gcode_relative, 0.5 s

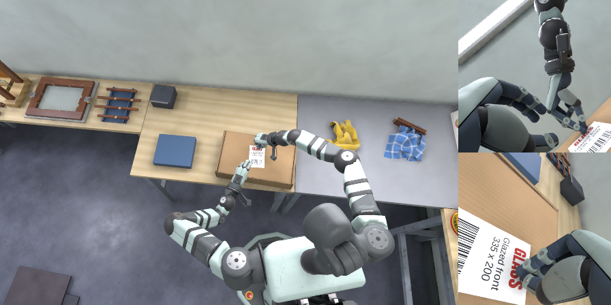R 609 8 101, 1 1 -100, 64 76 1, 0, tips 13 37 101, 21 41 105, 4 40 105, -9 35 50. L 497 87 159, 65 -50 -58, -50 30 -81, 24, tips 12 -21 105, 20 -57 106, 5 -57 105, -8 -34 55. Base. Camera 65 202 1397, 39 -3 -92, -17 -98 -4

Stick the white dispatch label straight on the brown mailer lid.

T1 G91 G1 X-0.1 Y0.5 Z-0.1
T2 G91 G1 X30.0 Y78.8 Z35.6 A0.5 B-0.2 C-10.6 S23.6
